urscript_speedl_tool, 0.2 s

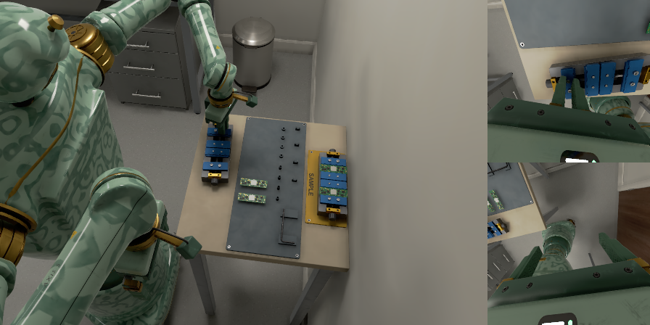R -148 649 228, 0 100 0, -13 0 -99, 110. L -51 899 716, 1 100 0, -41 0 -91, 12. Base. Camera 1804, 1 83 55, 100 -1 0

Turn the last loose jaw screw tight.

speedl(in_tool([0.000, 0.000, 0.000, 0.00, 0.00, 0.00]), a=5) # right
rq_move(0) # right
speedl(in_tool([0.003, -0.001, -0.004, -0.03, -0.03, -2.16]), a=5) # left
rq_move(227) # left
set_base([0.000, 0.000, 0.00])
